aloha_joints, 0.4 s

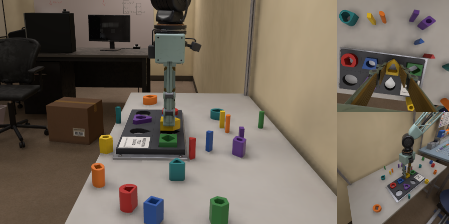R joints -17 34 101 0 44 50, 759 226 77, 0 0 -100, -54 -84 0, 47. Torso joints 30. Base. Camera 246 -591 378, 51 81 -29, 85 -53 1
[-0.298, 0.597, 1.771, 0.007, 0.773, 0.869, 0.27, 0.030, 0.000, 0.000, 0.000]

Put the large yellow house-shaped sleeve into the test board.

[-0.300, 0.600, 1.772, 0.001, 0.769, 0.876, 0.21, 0.030, 0.000, 0.000, 0.000]
